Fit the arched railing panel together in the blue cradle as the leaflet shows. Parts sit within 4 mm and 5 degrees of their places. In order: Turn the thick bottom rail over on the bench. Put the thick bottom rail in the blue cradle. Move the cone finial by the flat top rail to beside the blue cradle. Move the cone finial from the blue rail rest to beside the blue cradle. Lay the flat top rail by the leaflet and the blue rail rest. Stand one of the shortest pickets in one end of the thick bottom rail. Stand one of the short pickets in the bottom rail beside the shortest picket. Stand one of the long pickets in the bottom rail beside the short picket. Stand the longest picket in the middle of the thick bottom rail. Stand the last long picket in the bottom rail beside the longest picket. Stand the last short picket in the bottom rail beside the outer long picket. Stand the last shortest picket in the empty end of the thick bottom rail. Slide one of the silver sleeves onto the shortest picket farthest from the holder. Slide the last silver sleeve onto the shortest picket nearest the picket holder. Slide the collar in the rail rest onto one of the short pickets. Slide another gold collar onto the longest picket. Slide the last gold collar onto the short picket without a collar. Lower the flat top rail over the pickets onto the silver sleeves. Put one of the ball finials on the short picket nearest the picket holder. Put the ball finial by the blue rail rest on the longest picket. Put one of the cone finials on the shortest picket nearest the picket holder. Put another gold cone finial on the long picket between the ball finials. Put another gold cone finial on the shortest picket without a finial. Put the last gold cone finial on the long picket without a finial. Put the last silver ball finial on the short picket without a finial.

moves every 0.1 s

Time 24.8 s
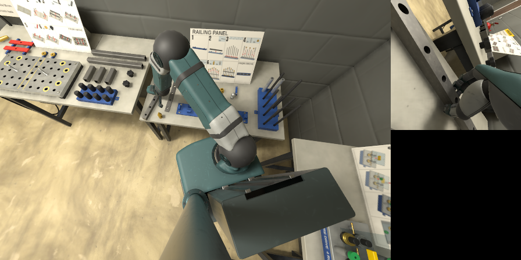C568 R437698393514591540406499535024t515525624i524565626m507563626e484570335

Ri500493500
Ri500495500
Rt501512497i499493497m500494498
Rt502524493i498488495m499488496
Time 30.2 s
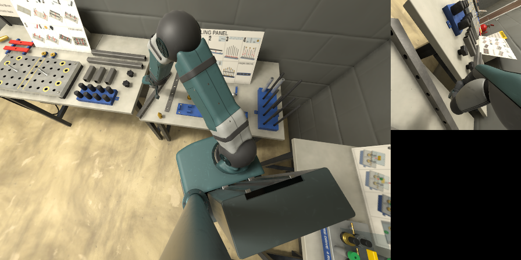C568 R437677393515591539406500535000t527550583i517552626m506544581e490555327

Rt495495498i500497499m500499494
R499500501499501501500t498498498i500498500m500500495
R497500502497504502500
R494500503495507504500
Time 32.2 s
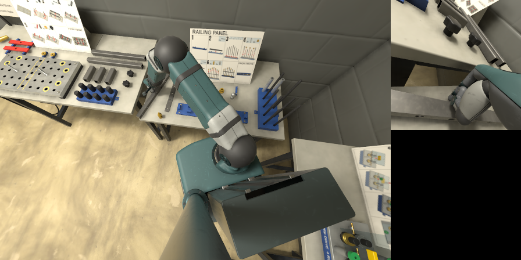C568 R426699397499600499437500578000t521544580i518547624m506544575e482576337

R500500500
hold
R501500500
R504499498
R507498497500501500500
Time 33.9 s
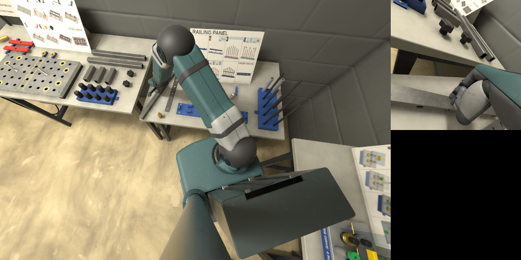C568 R436693393498600500440499580000t521544580i516553626m506544575e487567335

R509498496i502490497
R506492497i502489496
R504483499
R501477500i500499500
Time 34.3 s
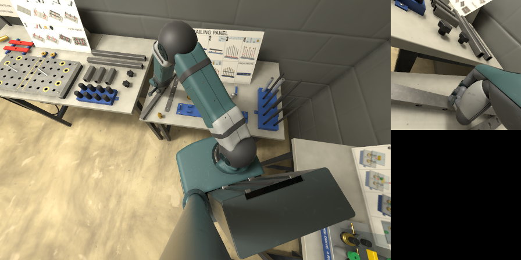C568 R438690392498600499440500580000t521544580i518543622m506544575e489563334

R500478500i499503501
R500483500
R500491500i499503501
Ri500501501
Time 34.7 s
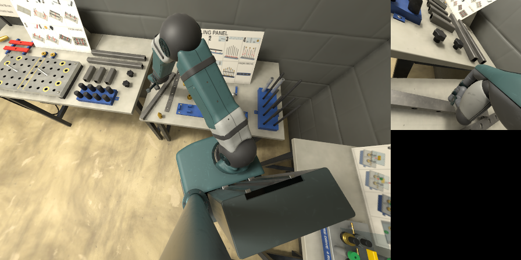C568 R438683392499600499440500580000t521544580i518546624m506544575e491559331

hold
Ri500501500
R500501500
R500504500502500502500
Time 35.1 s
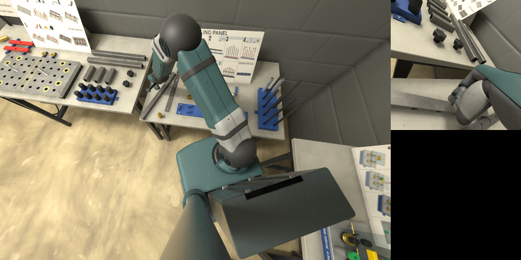C568 R438683392499600499440500580000t521544580i518546624m506544575e491559331

R499507501505500504500
R498511501509499506500i500502501
R498513500511498507500
R499514500510499507500
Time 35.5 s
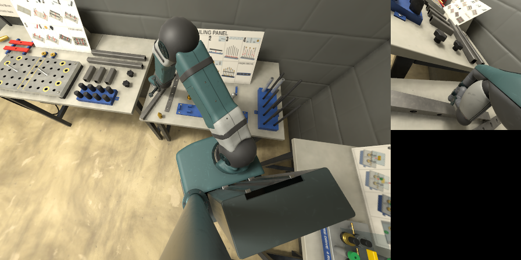C568 R437687393491599510439487578000t521544580i518547624m506544575e489562333

R499513500509499506500
R499513500506499504500
R500512500504499502500
R500510501
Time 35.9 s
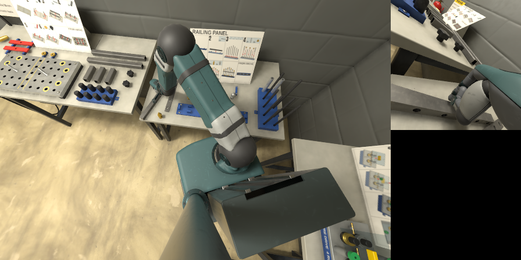C568 R437692393485597519439476576000t521544580i518548625m506544575e487567336

R500509501
R498506501
R497505501
R495505502i499501500
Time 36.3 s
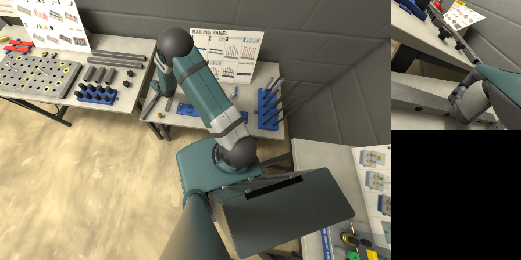C568 R436694394485597519439475576000t521544580i518547624m506544575e486569337

R494505503
R493501503
R494499503500499500500
hold
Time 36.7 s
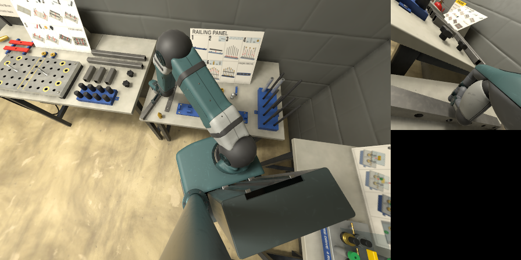C568 R433695395485597519439476575000t521544580i518546624m506544575e485571337

R499500501500500500500
R500500500
hold
R499500500
R496501502
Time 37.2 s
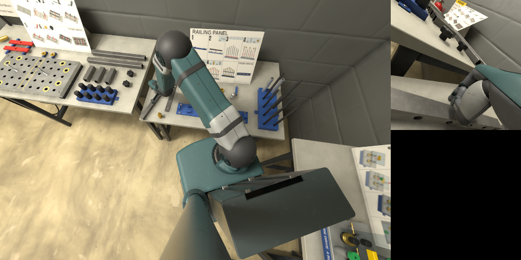C568 R433695395485597519439476575000t521544580i518546624m506544575e485571337

R493502503500499500500
R492504504
R492504504
R493501504
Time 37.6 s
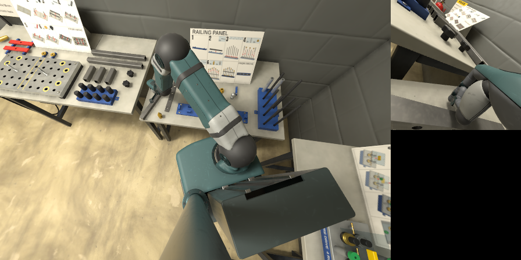C568 R430697396485597519438476575000t521544580i518546624m506544575e484573337

R494495503
R497485501
R499476500
R500475500
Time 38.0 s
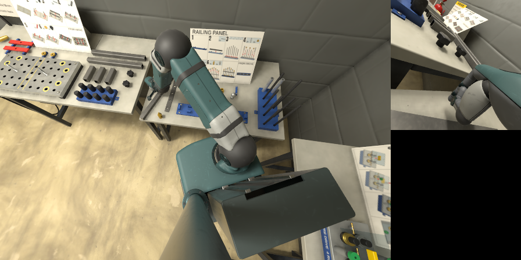C568 R428690397484597519438476575000t521544580i518546624m506544575e484570336

R500480500
R500489500
hold
hold
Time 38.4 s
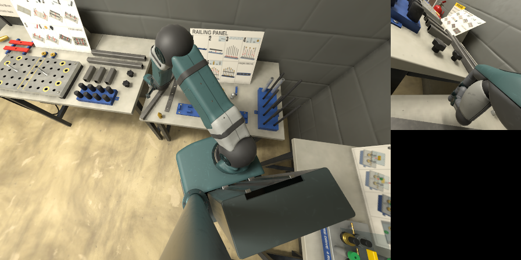C568 R428686397484597518438476575000t521544580i518546624m506544575e486566334

R505500495
R510500489
R512500486
R511500487
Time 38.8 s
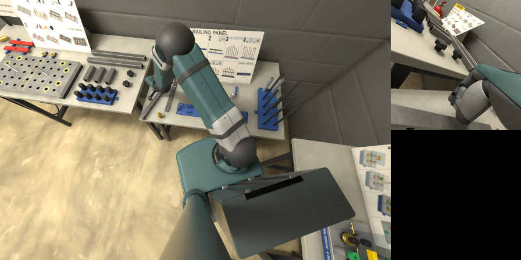C568 R431686394484597519438476575000t521544580i518546624m506544575e487564333

R507501492
R503500497
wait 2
Rt499500502i499505501
Rt499499516i498519504
